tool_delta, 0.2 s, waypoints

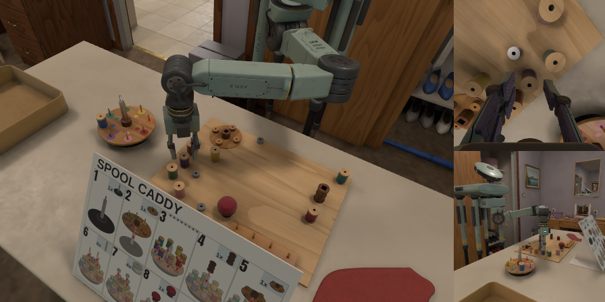R -87 642 584, 0 100 0, -98 0 -21, 43. Base. Camera 709, 4 73 68, 100 -5 0

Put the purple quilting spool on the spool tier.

R501501511500500500500
